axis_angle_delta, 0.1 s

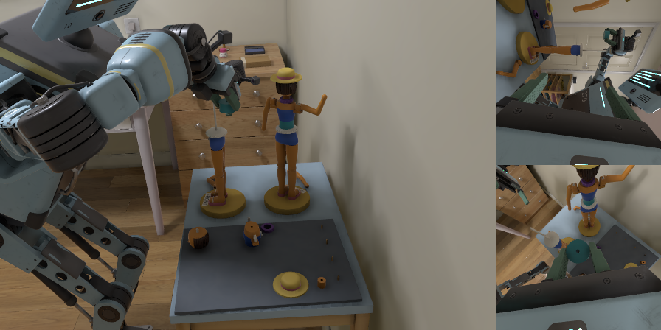R 491 -108 368, 30 51 -80, 86 -51 0, 40. L 442 271 243, -12 -99 -6, -22 -4 97, 110. Base. Camera 595 -1066 741, -6 87 -49, 100 4 -5

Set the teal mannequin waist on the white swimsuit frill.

right position: -1.9 4.8 1.3; rotation: 0.00 0.00 -1.00 1.5; gripper: 3.8
left position: 0.0 0.0 0.0
